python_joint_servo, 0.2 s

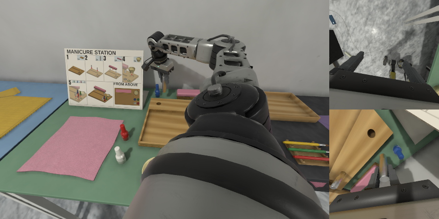R joints 61 89 -62 76 -106 89 -88, 339 -659 908, -6 -26 -96, 97 -25 1, 23. L joints 107 57 -97 91 99 -97 33, 469 323 997, 0 0 -100, 0 -100 0, 110. Torso joints 363. Base. Head -66 40. Camera 75 -77 1245, 32 -70 -64, -91 -41 0
right.servo_j([1.066, 1.550, -1.078, 1.319, -1.845, 1.556, -1.541])
right.gripper.move(0.023)
left.servo_j([1.866, 1.002, -1.689, 1.580, 1.731, -1.701, 0.580])
left.gripper.move(0.110)
torso.move(0.363)
base.move(0.000, 0.000, 0.000)
head.move(-1.145, 0.701)

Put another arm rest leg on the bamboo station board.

right.servo_j([1.042, 1.587, -1.078, 1.528, -1.816, 1.584, -1.365])
right.gripper.move(0.000)
